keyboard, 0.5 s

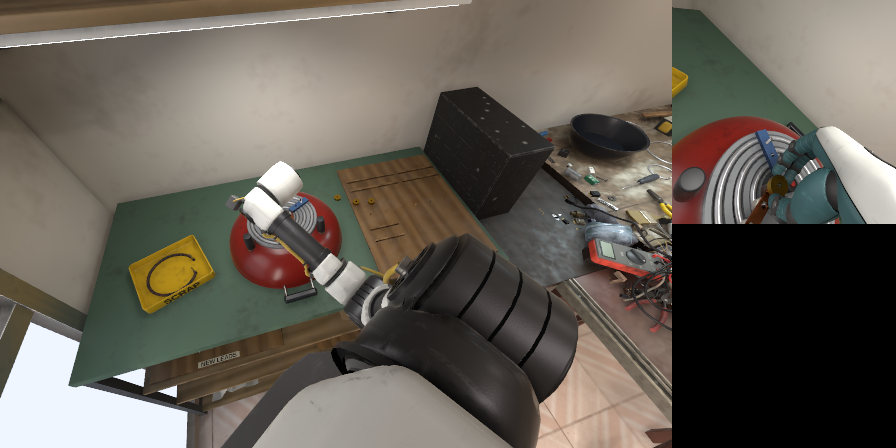R -179 590 510, -1 100 -1, -47 0 88, 16, tips 14 31 124, 24 63 125, 6 61 124, -10 41 58, -21 40 52. Base. Head -51 51. Camera 732, 0 78 63, 100 0 0

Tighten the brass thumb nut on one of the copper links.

> r1 e56 x15 thumb 1 0 -1 middle 0 1 0 ring -1 2 -1 little -1 2 -1
